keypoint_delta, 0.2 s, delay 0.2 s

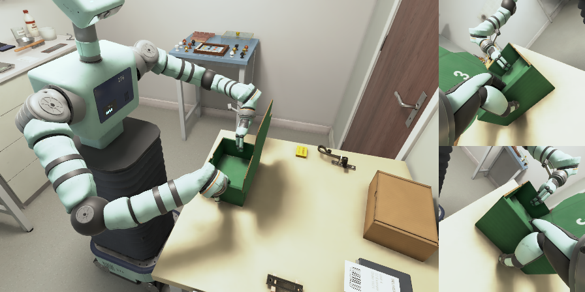R 13 662 548, 7 100 -1, 39 -2 92, 32, tips 13 18 104, 18 65 106, 4 61 105. L 86 629 755, 2 99 -15, 25 14 96, 4, tips 10 -35 102, 14 -50 104, 4 -52 103. Base. Camera 677, 1 63 77, 100 -1 0

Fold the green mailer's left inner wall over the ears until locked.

R500510498504500510491502480t500500500i500485498m500500500 L495513484510499527512506535t505488496i502512496m501505498 B500500500
